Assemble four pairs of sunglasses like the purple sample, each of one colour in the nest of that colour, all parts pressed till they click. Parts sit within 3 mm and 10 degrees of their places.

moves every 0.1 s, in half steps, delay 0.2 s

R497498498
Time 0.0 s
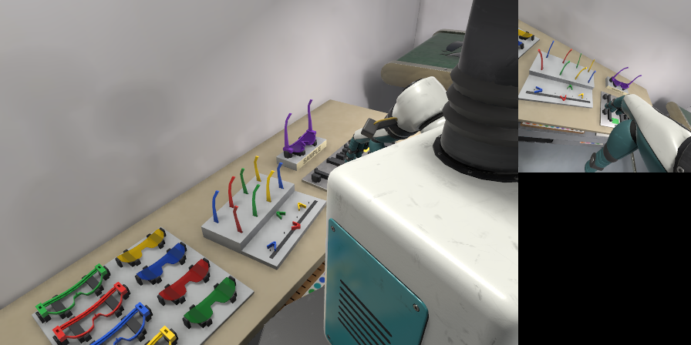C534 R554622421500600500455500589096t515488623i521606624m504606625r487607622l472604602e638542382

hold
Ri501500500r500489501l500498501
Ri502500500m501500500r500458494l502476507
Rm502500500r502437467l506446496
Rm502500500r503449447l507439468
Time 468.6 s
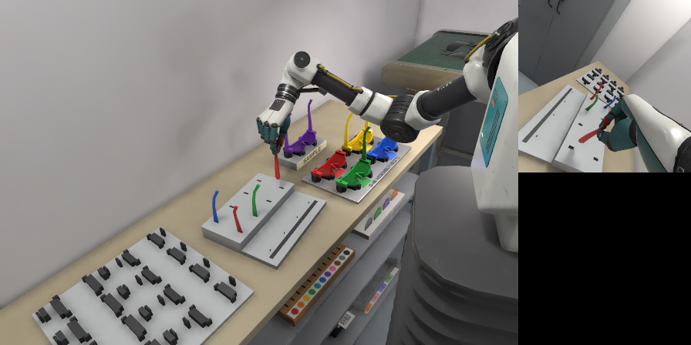C534 R508634475487597480439476424000t515539624i516553625m507545563r490543555l478542551e591613463

B490497464
B495499481
R496500500501500498500
hold
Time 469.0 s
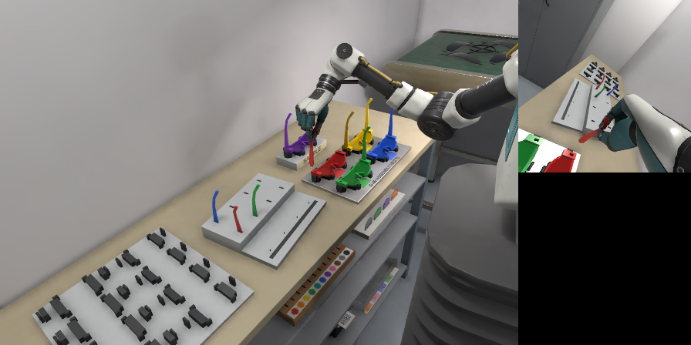C534 R533634486483597482429475434000t515539624i516553625m507545563r490543555l478542551e612614462

hold
hold
hold
R505494496
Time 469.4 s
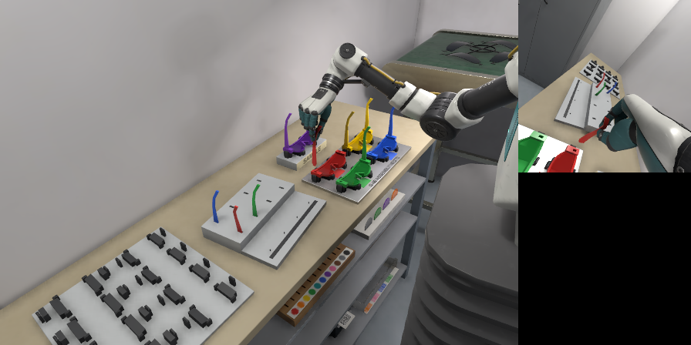C534 R533634487484597482428476435000t515539624i516553625m507545563r490543555l478542551e613614462

hold
hold
R499498497
R502506504504496498500
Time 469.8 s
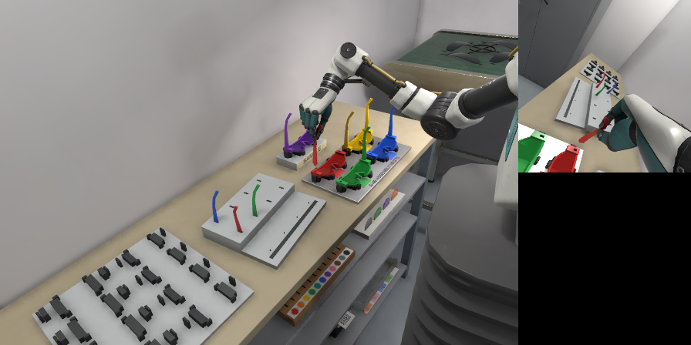C534 R534634487484597482428476435000t515539624i516553625m507545563r490543555l478542551e613614462

R505514508505494496500
R502520504
R503522499
R502514497
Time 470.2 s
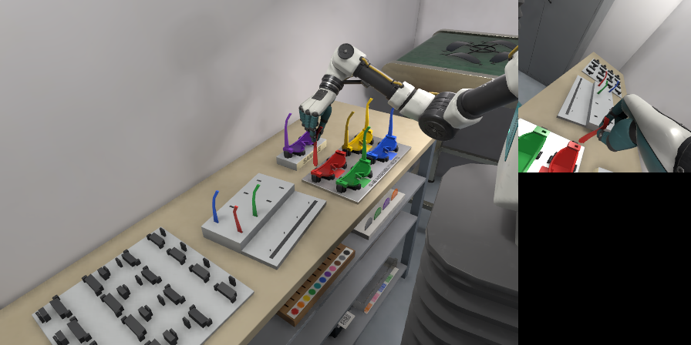C534 R534636488486598484429478433000t515539624i516553625m507545563r490543555l478542551e612613462

hold
hold
hold
hold
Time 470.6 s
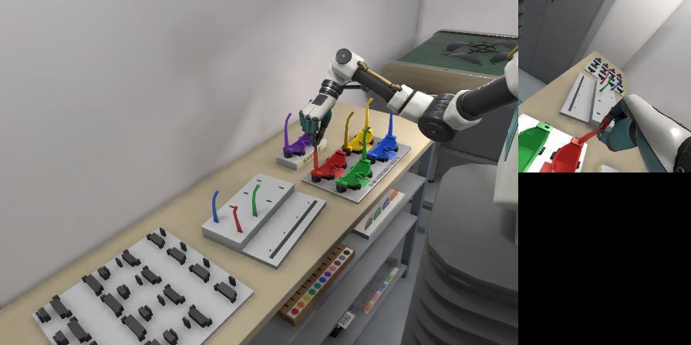C534 R534640488486598484429479433000t515539624i516553625m507545563r490543555l478542551e612614461

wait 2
R499502497
R497506498
R497510498
R499508497
R502504497
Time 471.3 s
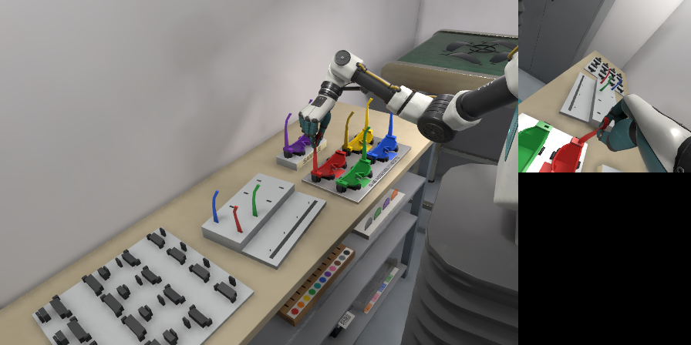C534 R534641488486598484429479433000t515539624i516553625m507545563r490543555l478542551e611614460

hold
R501498498
hold
hold
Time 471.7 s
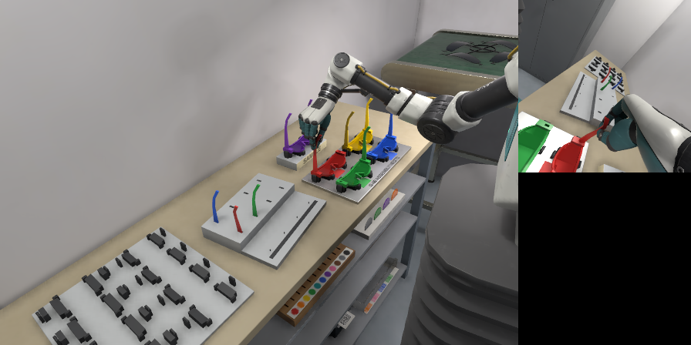C534 R534643488486598484429479433000t515539624i516553625m507545563r490543555l478542551e611615460

hold
Rt500504499i500497499
Rt500499500i500499500
Rt500498500i500502500
Rt500496500i499504500
Rt500490500i499511500m500500502r500499502l500499501
Rt501490500i499511500m500497504r500498506l501498505
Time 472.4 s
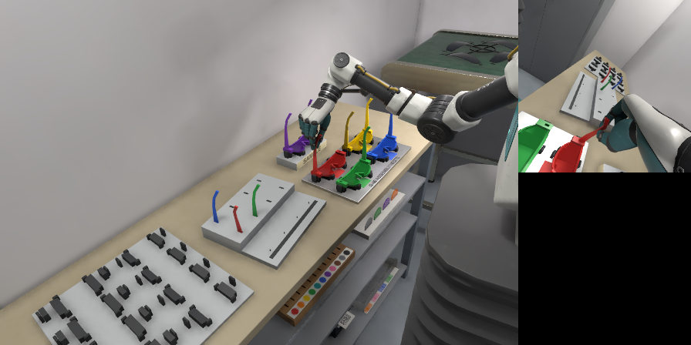C534 R534643488486598484429479433000t515537624i516555625m507545563r490543555l478542551e611615460

Rt500493500m500499507r500499504l500499503
Rm500500504r500497504l501498505
Rm500500503r500499505l501499504
Rm500500502
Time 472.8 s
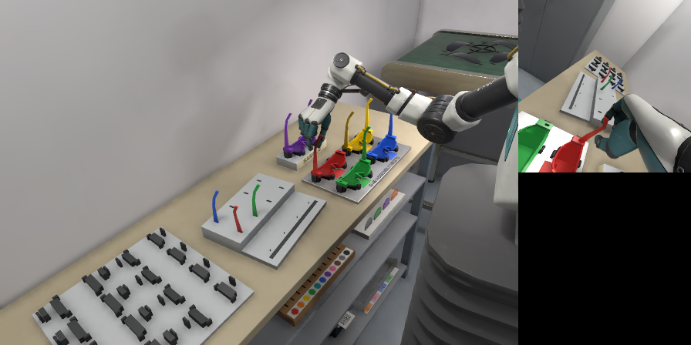C534 R534643488486598484429479433012t515528624i515566625m507543568r490541560l478541555e611615460

R504488498r500501503
R511474497m500500502r500500502l500500501
R514466499m499500502
R514464499m499500502
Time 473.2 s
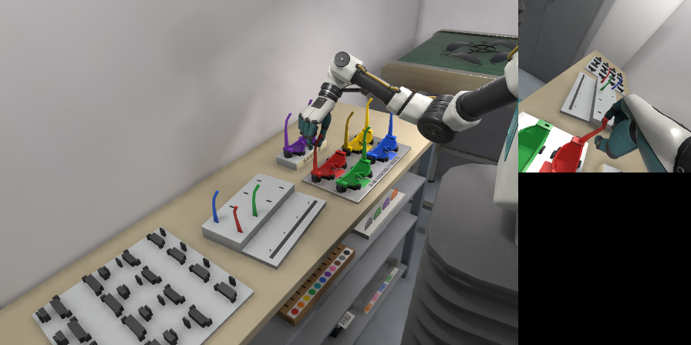C534 R534641488486598484429479433013t515527624i515567625m507543570r490540565l479539559e611615460

R511472497m500500502l500500501
Rm500500502
R502496497500498500500
Rm500501501
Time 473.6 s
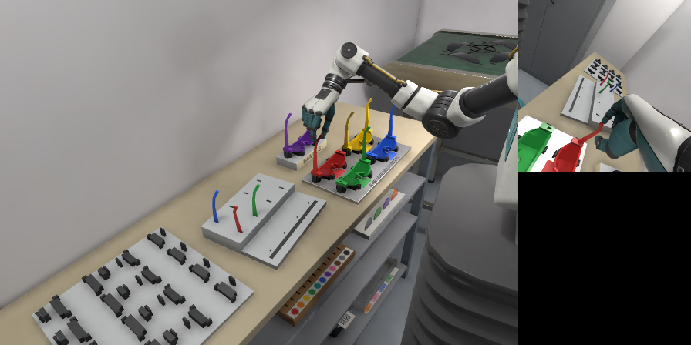C534 R537635489486598484429479433013t515527624i515567625m506543573r490540566l478539559e614613463

R499496497m500501501
hold
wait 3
R515498486508500495500
R528500477512500491500
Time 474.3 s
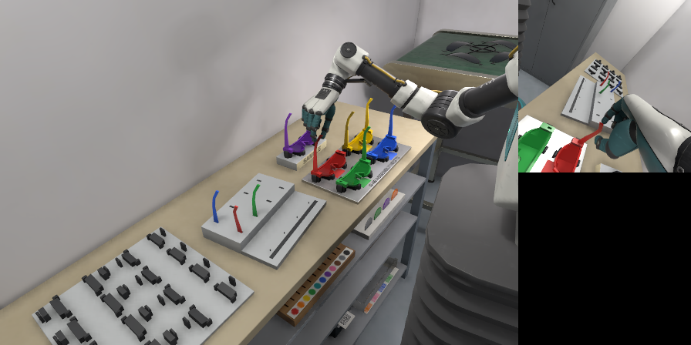C534 R537636489486598484430479432013t515527624i515567625m506544574r490540566l478539560e614613463

R533502484510500492500
R530504497506500494500
R518510501
R504516500
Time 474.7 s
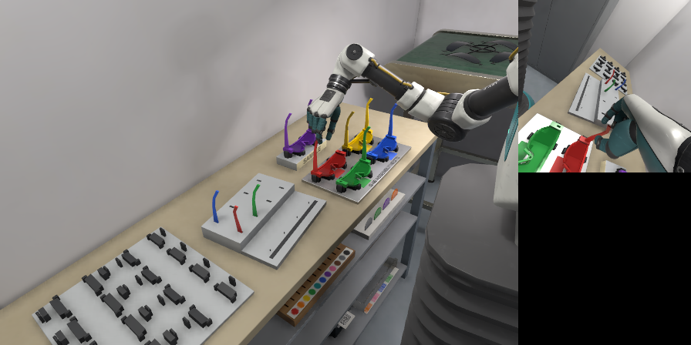C534 R542636486491599490429486431013t515527624i515567625m506544574r490540566l478539560e619615462

R498518499
R498516499
R501520498
R503528499
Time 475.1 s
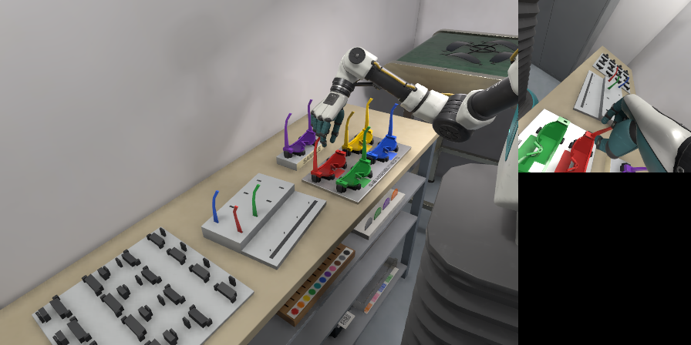C534 R544639487491599491429487431013t515527624i515567625m506543573r490540566l478539560e621615461

R502526501m500500503
hold
Rm499501504
R500526500m499501505
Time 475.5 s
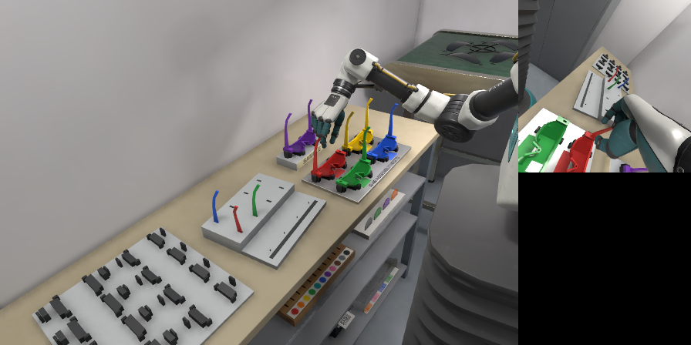C534 R544640487489599491429486431013t515527624i515566625m506544571r490540566l478539560e621615461

hold
hold
R501508498m500500505
R499488497m500500506
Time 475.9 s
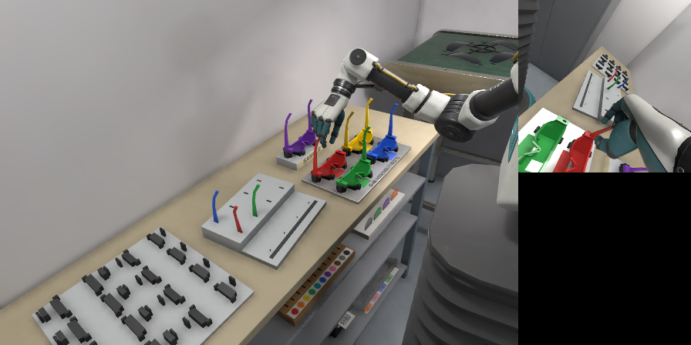C534 R544640487489599491429486431013t515527624i515567625m506544571r490540566l478539560e621615461

R498462496m500500505
R493440496m500500502
R481436493502500501500m500500499
R462444489503498507500m500500498
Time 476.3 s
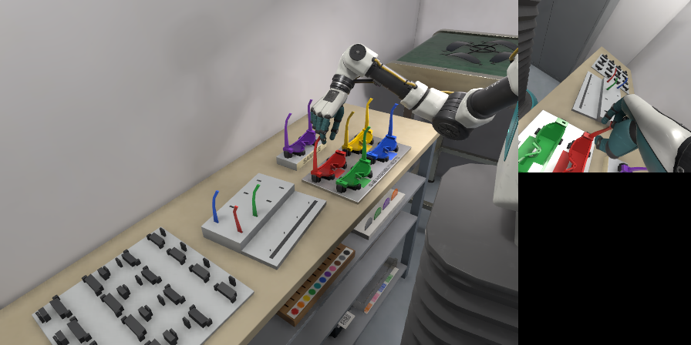C534 R543635487492599491429487431013t515527624i515567625m506544577r490540566l478539560e621614462

R431448480505494512500
R401450467504490516500m500500498
R388458450504490516500
R390470435501490514500
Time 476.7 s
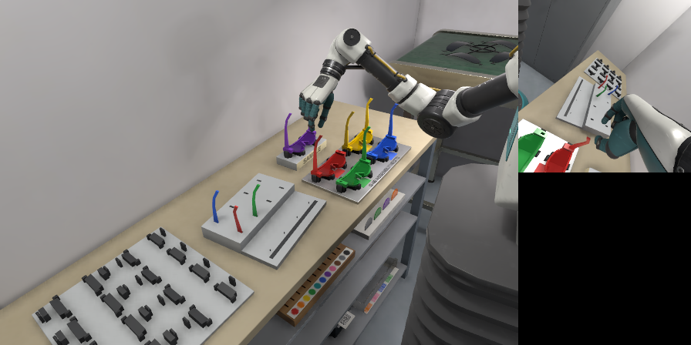C534 R532623485485599493432484429013t515527624i515567625m506544575r490540566l478539560e611612462

R399482419497488510500
R406492407494486506500
R420506399493486500500
R432520392490486497500
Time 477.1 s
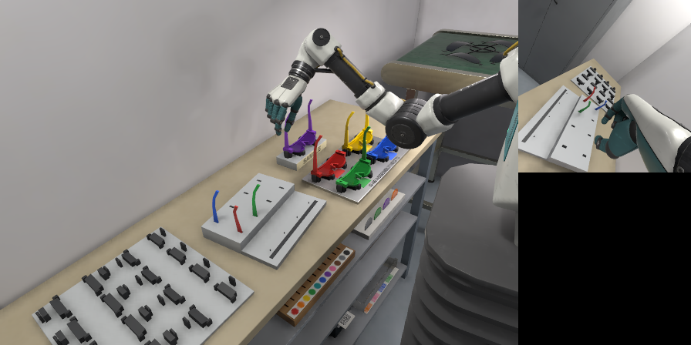C534 R508619470478597490440478423013t515527624i515566625m506544574r490540566l478539560e588611452

R450530396491488492500
R466538408491490488500
R484544441493494491500
R494546475
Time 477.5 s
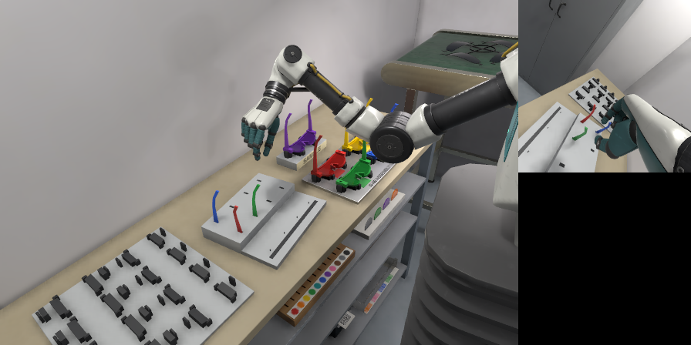C534 R495624447483597481447475419013t515527624i515566625m506544574r490540566l478539560e573610436

R500530493500498500500
R502506497
R502496497500500500500
hold
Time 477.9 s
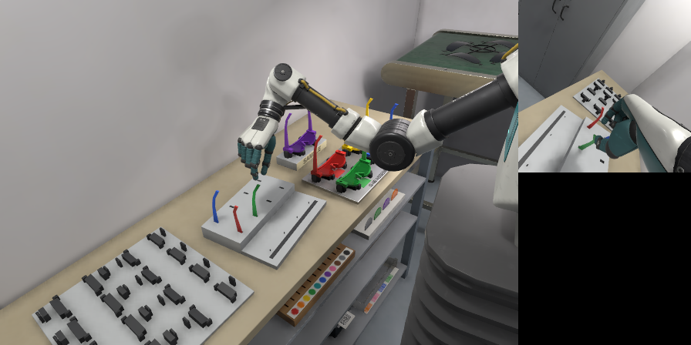C534 R493632442487597478448475418013t515527624i515566625m506544574r490540566l478539560e571612430

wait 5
R501498498
hold
hold
hold
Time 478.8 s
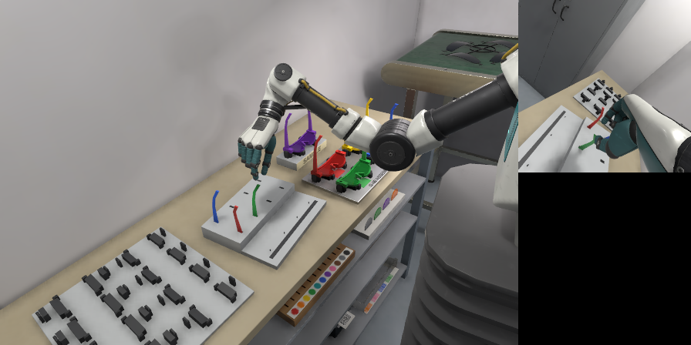C534 R493632442487597478448474419013t515527624i515566625m506544574r490540566l478539560e571612430

R494516499503502499500
R489534498
R488542497503500499500
R489542498
R491540499
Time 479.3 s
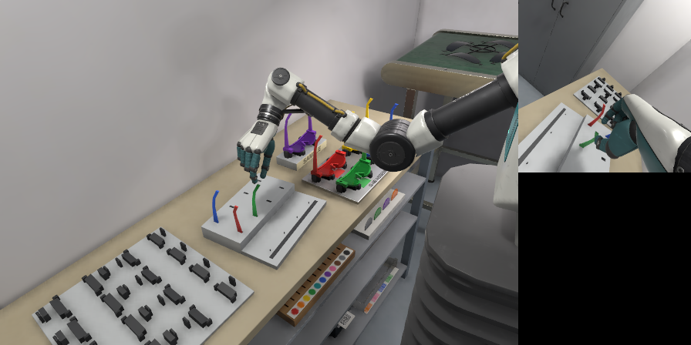C534 R492636443487597479447475419013t515527624i515566625m506544574r490540566l478539560e571612430

R491538499
R488534500
R489530498
R494518499
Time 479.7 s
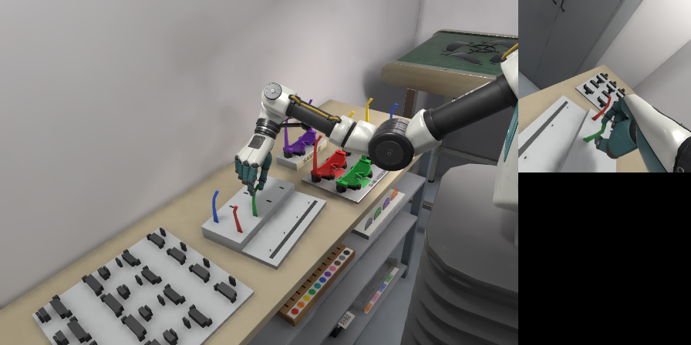C534 R490646443487597480447476418013t515527624i515566625m506544574r490540566l478539560e570611430

hold
hold
hold
hold
